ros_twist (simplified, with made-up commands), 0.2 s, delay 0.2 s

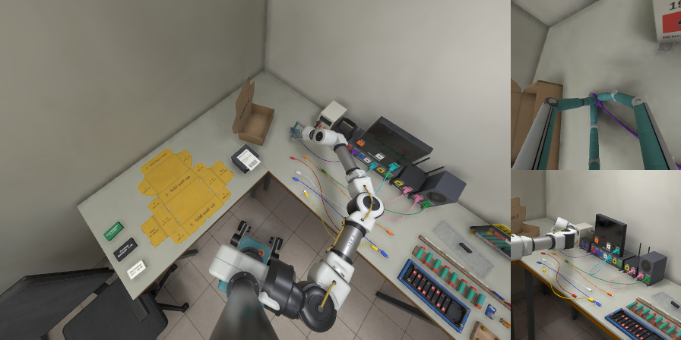R 844 67 18, 44 57 -70, -43 -55 -72, 7, tips 0 -5 196, 12 3 198, -11 2 198. Base. Camera 165 18 929, 34 16 -93, 42 -91 0

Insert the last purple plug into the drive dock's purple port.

twist: {linear: {x: 0.001, y: -0.002, z: 0.045}, angular: {x: 0.00, y: 0.00, z: 0.00}}
gripper: {position: 0.000}
thumb: {thumb_x: 0.000, thumb_y: 0.000, thumb_z: 0.000}
index: {index_x: 0.000, index_y: 0.000, index_z: 0.000}
middle: {middle_x: 0.000, middle_y: 0.000, middle_z: 0.000}
cmd_vel: {linear: {x: 0.000, y: 0.000}, angular: {z: 0.00}}
